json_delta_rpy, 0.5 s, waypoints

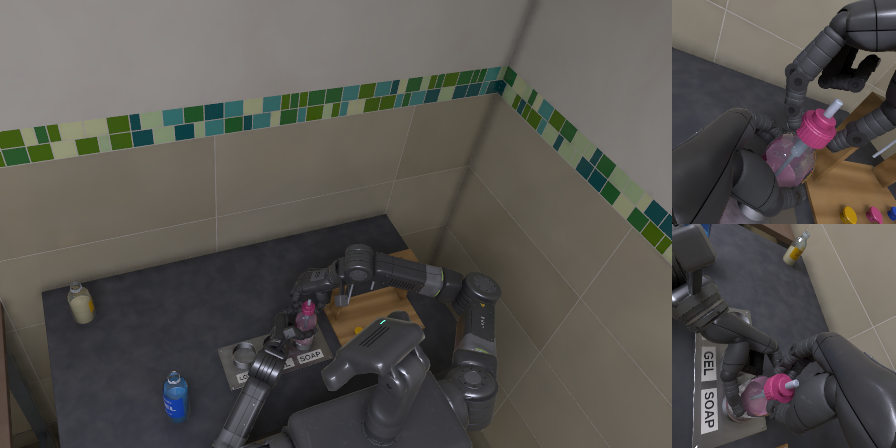R 448 -79 162, -2 -2 -100, 58 81 -3, 26, tips 16 26 124, 24 66 125, 7 66 124, -10 43 56, -22 41 51. L 450 -82 90, 15 -89 -44, -99 -17 0, 47, tips 16 -15 124, 24 -75 125, 7 -78 125, -10 -43 56, -22 -42 51. Base. Camera -320 355 1382, 60 -36 -71, -39 -91 13

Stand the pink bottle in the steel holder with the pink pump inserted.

{"right": {"position": {"x": 1.5, "y": -0.3, "z": -2.0}, "rotation": {"roll": -0.2, "pitch": 0.0, "yaw": -59.5}, "grip": 0.11, "thumb": {"thumb_x": 3.4, "thumb_y": 32.8, "thumb_z": -13.0}, "index": {"index_x": -3.3, "index_y": -16.6, "index_z": -5.8}, "middle": {"middle_x": -0.6, "middle_y": -15.4, "middle_z": -5.6}, "ring": {"ring_x": -0.1, "ring_y": 0.3, "ring_z": -0.2}, "little": {"little_x": 0.4, "little_y": 0.0, "little_z": 0.0}}, "left": {"position": {"x": -0.2, "y": -0.5, "z": -0.4}, "grip": 0.33, "thumb": {"thumb_x": 0.1, "thumb_y": -34.9, "thumb_z": -9.0}, "index": {"index_x": -2.1, "index_y": 18.0, "index_z": -4.0}, "middle": {"middle_x": -0.8, "middle_y": 16.0, "middle_z": -4.2}, "ring": {"ring_x": -0.1, "ring_y": -0.3, "ring_z": -0.2}, "little": {"little_x": 0.4, "little_y": 0.0, "little_z": 0.1}}, "base": {"forward": 0.0, "left": -0.1, "turn_left": 0.0}}
